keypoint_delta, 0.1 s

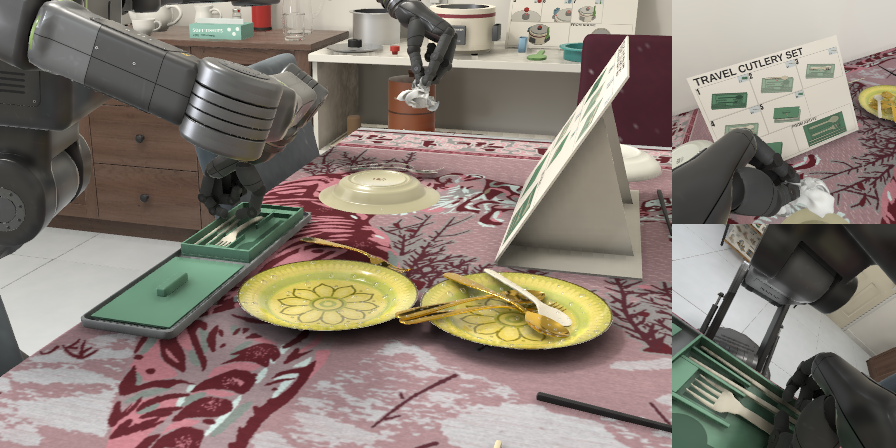R -160 428 1293, 1 100 3, -94 0 35, 4, tips 18 33 106, 18 61 108, 6 43 74, -10 41 65, -21 40 58. L 144 244 1452, -14 90 -41, -95 0 33, 0, tips 19 -40 125, 26 -51 126, 6 -43 123, -10 -43 56, -22 -42 51. Base. Camera 1197, 0 32 95, 100 1 0

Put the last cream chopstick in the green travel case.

R500495500504500497496500501t500499500i500501500m500500500r500499501l500499501 L500500500500500500500500500t497488496i497508497m500501499r500500500l501501500 B500500500
